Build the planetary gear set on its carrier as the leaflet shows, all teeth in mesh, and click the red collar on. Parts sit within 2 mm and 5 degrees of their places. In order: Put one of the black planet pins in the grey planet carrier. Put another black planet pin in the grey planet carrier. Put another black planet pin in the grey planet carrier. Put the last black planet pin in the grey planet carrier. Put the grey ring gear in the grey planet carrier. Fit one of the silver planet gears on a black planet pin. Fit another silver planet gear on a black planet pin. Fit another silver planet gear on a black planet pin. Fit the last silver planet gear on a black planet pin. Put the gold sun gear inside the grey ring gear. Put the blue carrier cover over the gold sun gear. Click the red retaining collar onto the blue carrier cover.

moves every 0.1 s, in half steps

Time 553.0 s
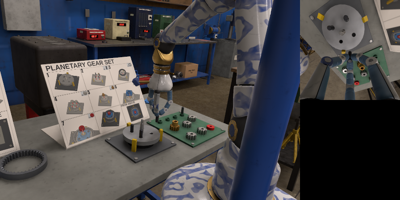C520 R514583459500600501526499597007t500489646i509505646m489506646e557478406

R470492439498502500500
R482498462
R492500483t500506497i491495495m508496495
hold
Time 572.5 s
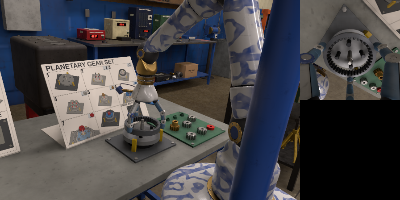C520 R501592452500600500560500580125t500429647i560534647m439535647e549480409

hold
hold
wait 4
R498500500500502500500
R498504500
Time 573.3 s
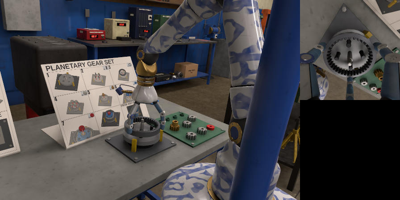C520 R501593452500600500560500580125t500429647i560534647m439535647e549481409

R498508500500502498500
R500510500
R500508500500500500500
R502506500
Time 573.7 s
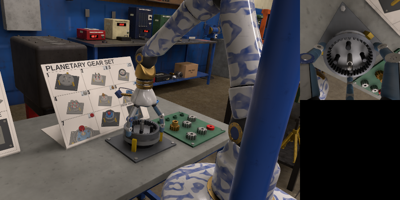C520 R501596452501600500561500579125t500429647i560534647m439535647e548482411

R502502498
R500500498
R500498500
R500498500
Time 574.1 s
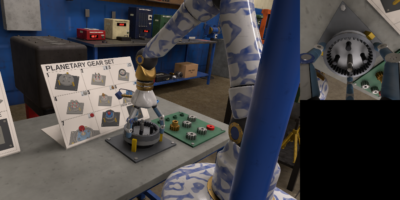C520 R501597452501600500561500580125t500429647i560534647m439535647e548482411

hold
Ri466482500
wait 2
R500500500t500512502i483491502m517491502
R500498500t500501500i501500500m501500500
R500496500t500499500m499500500
R500494500t500499500i501501500m499501500
R500486500t500498500i501501500m499501500
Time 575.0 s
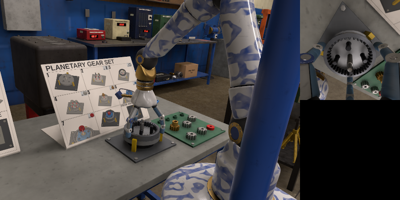C520 R501596452501600500561500580130t500427647i562535647m436536647e548482411

R500476500t500498500i502501500m498501500
R500456500t500494500i506503500m494503500
R500438500i505503500m496503500
R500430498
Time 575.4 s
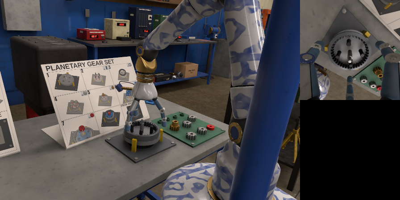C520 R501588452501600500561500580142t500421647i568539647m431539646e550479406

R500432498i501501500
R500448500
R500466500
R500486500
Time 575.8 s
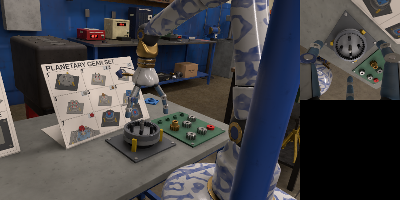C520 R501577452501600500561500579142t500420647i569540647m431540646e552477401

hold
hold
B500499500
B501492500
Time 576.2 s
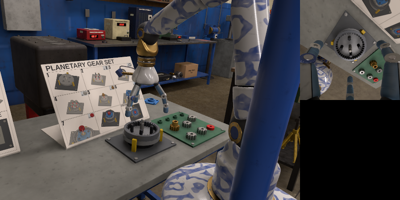C520 R501576452501600500561500579142t500420647i569540647m431540646e552477401

B504480500
B506465500
B507453499
B508447499
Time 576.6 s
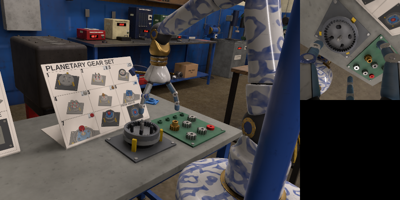C520 R512576460501600500561499579142t500420647i569540647m431540646e562477409

B509446499
B508448500
B507456500
B505468500
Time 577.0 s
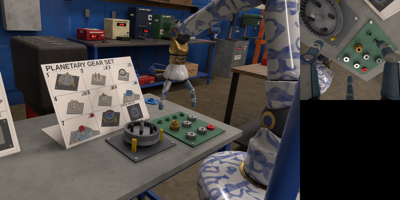C520 R531576474501600500561500579142t500420647i569540647m431540646e579477421

B503483500
hold
R498498498
hold
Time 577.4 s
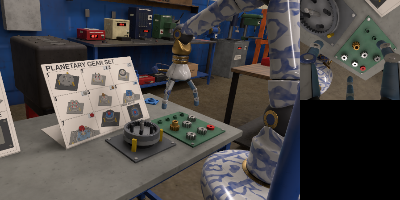C520 R532576475501600500561500579142t500420647i569540647m431540646e583477424

hold
hold
hold
R506508497500496500500t500504500i496498500m504498500
R515518491500490500500t500510500i491495500m509495500
